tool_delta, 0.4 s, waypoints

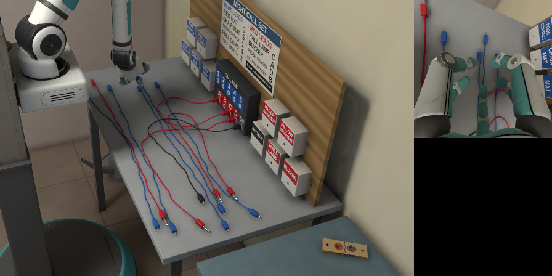R -233 1070 1815, 5 70 71, 94 21 -27, 49, tips 0 -33 146, 31 -10 147, 19 26 147, -19 26 146, -31 -10 147. Base. Camera 1201, 3 60 80, 100 -5 0

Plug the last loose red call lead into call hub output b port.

R498349561536488464499t500500500i500500500m500499499r500500500l500500500 B500500500
